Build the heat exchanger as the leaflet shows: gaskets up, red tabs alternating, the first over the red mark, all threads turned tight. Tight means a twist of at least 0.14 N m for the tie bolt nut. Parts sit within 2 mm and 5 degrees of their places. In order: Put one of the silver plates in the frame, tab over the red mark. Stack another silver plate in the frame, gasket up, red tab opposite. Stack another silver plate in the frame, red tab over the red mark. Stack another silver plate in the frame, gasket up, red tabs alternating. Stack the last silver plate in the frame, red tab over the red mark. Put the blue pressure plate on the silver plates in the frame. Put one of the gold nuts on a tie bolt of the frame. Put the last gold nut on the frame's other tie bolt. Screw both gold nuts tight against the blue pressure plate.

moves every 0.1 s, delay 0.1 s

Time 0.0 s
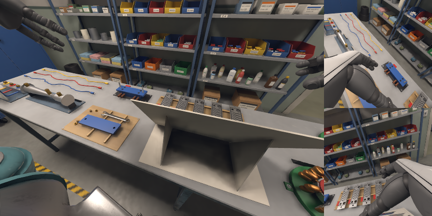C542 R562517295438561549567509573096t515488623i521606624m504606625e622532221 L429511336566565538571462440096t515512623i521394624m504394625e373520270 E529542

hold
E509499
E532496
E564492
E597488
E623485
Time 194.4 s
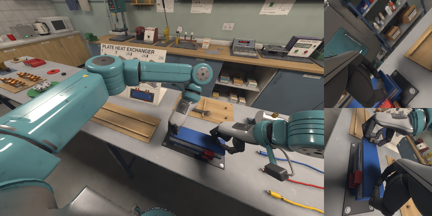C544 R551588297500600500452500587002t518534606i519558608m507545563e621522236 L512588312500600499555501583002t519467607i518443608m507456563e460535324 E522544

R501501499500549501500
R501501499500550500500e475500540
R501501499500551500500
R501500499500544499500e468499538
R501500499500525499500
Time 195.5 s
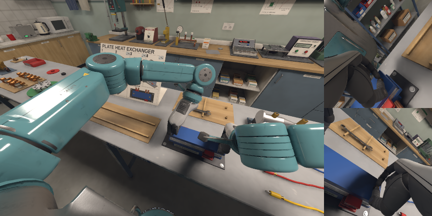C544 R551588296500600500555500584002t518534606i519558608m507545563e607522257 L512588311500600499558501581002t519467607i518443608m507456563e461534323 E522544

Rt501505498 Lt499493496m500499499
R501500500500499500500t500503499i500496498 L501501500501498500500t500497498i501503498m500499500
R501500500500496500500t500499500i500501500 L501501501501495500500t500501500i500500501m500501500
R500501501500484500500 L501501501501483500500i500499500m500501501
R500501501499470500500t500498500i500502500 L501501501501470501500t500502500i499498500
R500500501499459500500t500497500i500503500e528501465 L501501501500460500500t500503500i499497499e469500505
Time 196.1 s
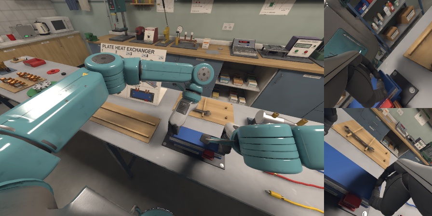C544 R551588296500600500546500589003t518533606i519558608m507545563e609523255 L512588312500600500549500587003t518467606i519442608m507456563e459534324 E522544

R500500501500453500500t500496500i500504500 L500501501500455500500t500504500i499496500
R499500501501450500500m500500501e523501462 L499500500500453500500t500502500
R499501500500451501500t499500500i499503499m500499505 L500500500500454500500i500497500m500500502
R499500501500456501500m500498507e508491480 L500499501499458500500t500499500m500500506e462495499
R499499501500460501500m500498508 L500499501499462500500t499499500m500501507
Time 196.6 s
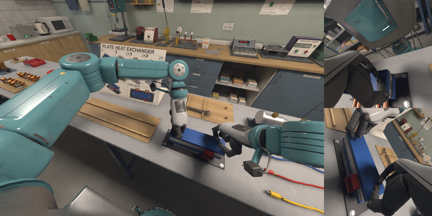C544 R551589297501600500466501594009t518529606i519563608m507544564e621523237 L513588312499600501473499596009t518471606i518438608m507456564e440534326 E522544

R499499501500463500500i499500500m499500506 L499500501500465500500m499500506
R500499501500464500500m499501505 L500500501500466500500m499500505e471489494
R499500501500463500500e502527508 L500500501500466500500
R499500500500462500500 L500500501500465499500
R500502499500461500500 L500501500500464500500m500500502e481479492
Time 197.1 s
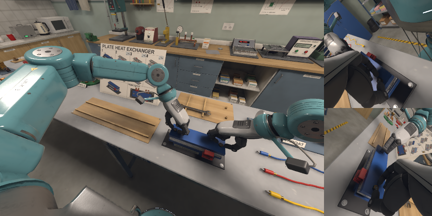C544 R551588297501600500414501552008t517531606i518564608m506543573e621525237 L513588312499600500420499559008t518470606i518437608m506457573e425529324 E522544

R498499500500461500500 L499499500500463500500e488470491
R498500499500457500500 L499499499500474499500
R499501499500452500500 L500500500499488499500
R499501500500450500500
R499500499500449500500e470503536
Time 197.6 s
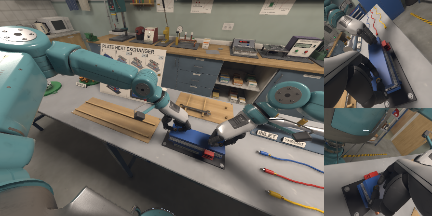C544 R550588297500600500402500478008t517531606i518564608m506544574e615534249 L512588312500600500401500514008t518470606i518436608m506457574e420519320 E522544

R500500498500449499500
R500500499500450499500e467493530
R500501500500464499500
R500500500500483499500
hold
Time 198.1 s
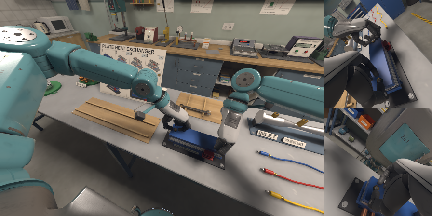C544 R550588296500600500448500414008t517531606i518564608m506544574e600534264 L512588312500600500401500513008t518470606i518436608m506457574e420519320 E522544

hold
R500500500501501500500i500499500 L500500500500501500500t500499500i500501500
R500500500501502500500t500505500i500495500 Lt500495500i500505500
R501500500500502500500 L500500500500501500500
R501500500500503500500i501495500 L500500500500502500500i500505500
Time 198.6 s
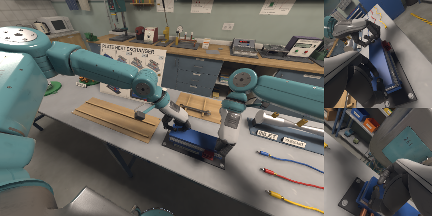C544 R550588296500600500455500411008t517531606i518564608m506544574e600534265 L512588312500600500401500514007t518469606i518437608m506457574e420520320 E522544

R500500500500506500500t501499501i501495500 L500500500500506500500t500502500i501505500
R500500500500511500500t501497500i501495500 L501501500500512500500i501505500
R500500501500522500500t501498499i500499499e514498488 L501501500500523501500t500501499i500502499
R501501501500534500500t500502498i500497497m500500499 L500501500500534501500t500497498i500503497m500499498
R501501502500546500500t500504498i500497497m500500497e529498471 L499501499500541500500m500500497e520520508
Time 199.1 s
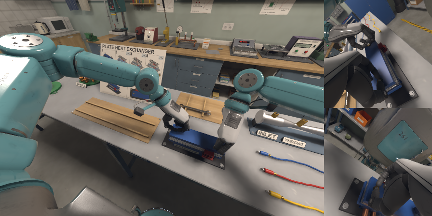C544 R550588296500600500439500421003t518532606i519557609m506544574e603534262 L513588313500600500405500533003t518468607i519443609m506457574e421524322 E522544

R501500502500553501500t500505498i501495497 L499501499500544499500t500496499i501504498m500500497
R501500502501556501500i501494497m500500497e531492460 L500501499500546499500i501506498m500500497
R501500501500556500500i501493496m500500497 L500501499500546500500t500496498m500500497
R501500501500552501500t500505498m500500497 L500501499500543500500t500495498i501507497m500500497e538503503
R501500501501548501500i502492496m500500497e513477471 L500501499500539500500t501494497m500500497
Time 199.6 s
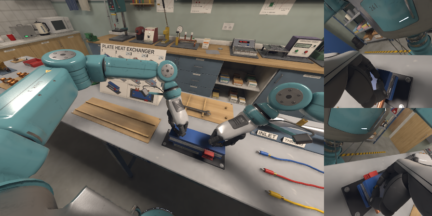C544 R550588297501600500400501501002t518534605i518559608m506544570e618531245 L512588312500600500456500590003t517467607i518442608m506456570e436533326 E522544

R501500501501544500500 L500501499501529500500i502508496m500500497
R501500501500539500500m500500497e500474489 L500501500501514500500
R501500500499536501500 Lt500493496m500500497
R500501499499536501500e502502496 Le500500500
R501501499500539501500m500500497e502516502 L499501500501500501500
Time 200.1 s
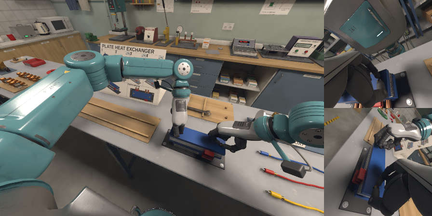C544 R551588297501600500429501570002t519534606i519559608m506544566e621519235 L513587312500600499496501600003t519467607i519442609m506456566e447533326 E522544

R501501499500543500500 Lm500499498
R501501499500548500500 Lt499495497i500506497
R501501499500553500500m500501499 Lt499494496i500506496
R501501499501556500500 Lt500493496i501507496m500499499
R501501499500556500500e464498547 L500501500
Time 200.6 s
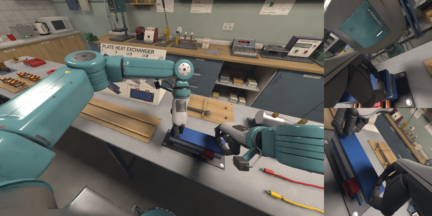C544 R551588297500600499502501600002t518534606i519559608m506544563e617524244 L512588312500600500497500600003t518467607i518442608m506455563e447533326 E522544

R501500500500541500500
R500500500500519499500 Li501508496
hold
hold
R501501500499499500500 L500502500500498500500i501507496
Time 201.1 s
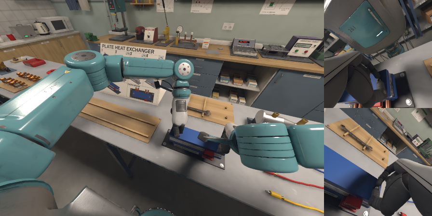C544 R551588296500600501555499583003t518534606i519558608m506545563e606523257 L512588312499600500496500600004t518467607i518442608m506455563e447533326 E522544

R501501500500495500500t500502499i500497498 L500502500500495500500t500497498i501503498
R501501501500483500500t500499500i500501500 L500502500500484500500t500501500i500499500
R500501501499470500500 L500502500500470500500e473498500
R500501501499457500500t500498500i500502500 L500502501500457500500t501503500i500498500
R500501501500449500500t500497501i500503500e529502458 L500501502501450500500t500503500i499497500e456490495
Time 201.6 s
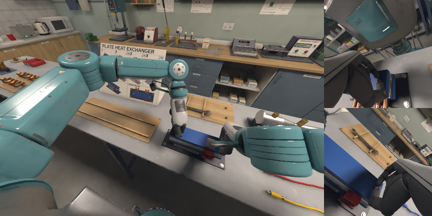C544 R551588296500600500534500594003t519533606i519558608m506545563e611523252 L512588312499600500474500596004t518468607i518442608m506455563e441533326 E522544

R500500500501449500500t500497500i500503500 L500500501501450500500t500503500i499497500
R499500500500452500500t500499500e515494471 L500499501500454499500t500501500i499497500e466481491
R499500501500456500500t499500500i499502500m500499505 L500499501500458499500t500499500i500497500m500501504
R500499502500461501500i499502500m500499506e502491491 L500499501500463500500m500501505e486470491
R500499501500465501500m500500506 L500500501500466500500i500499500m500502507
